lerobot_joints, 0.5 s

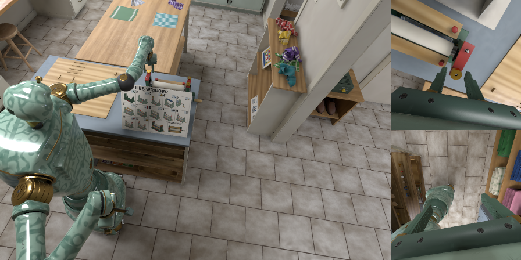R joints 123 76 -92 128 157 -132 102, 341 -332 273, 0 0 -100, 0 -100 0, 110. L joints 99 7 81 66 -47 -122 -124, 475 575 206, -2 1 -100, -100 5 2, 40. Torso joints 337. Base. Camera 561 -538 1219, 14 53 -84, 99 -12 9
{"right_j1.pos": 122.5, "right_j2.pos": 76.4, "right_j3.pos": -91.6, "right_j4.pos": 128.0, "right_j5.pos": 157.2, "right_j6.pos": -131.7, "right_j7.pos": 102.1, "right_grip.pos": 100, "left_j1.pos": 98.5, "left_j2.pos": 7.2, "left_j3.pos": 80.7, "left_j4.pos": 66.3, "left_j5.pos": -46.7, "left_j6.pos": -122.4, "left_j7.pos": -124.4, "left_grip.pos": 36, "t1.pos": 337.4, "forward.pos": 0.0, "left.pos": 0.0, "turn_left.pos": 0.0}

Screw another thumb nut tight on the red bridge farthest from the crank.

{"right_j1.pos": 122.5, "right_j2.pos": 76.4, "right_j3.pos": -91.6, "right_j4.pos": 128.0, "right_j5.pos": 157.3, "right_j6.pos": -131.7, "right_j7.pos": 102.1, "right_grip.pos": 100, "left_j1.pos": 102.4, "left_j2.pos": 6.5, "left_j3.pos": 86.4, "left_j4.pos": 66.8, "left_j5.pos": -56.1, "left_j6.pos": -116.0, "left_j7.pos": -68.2, "left_grip.pos": 36, "t1.pos": 337.3, "forward.pos": -0.3, "left.pos": 0.1, "turn_left.pos": 0.0}
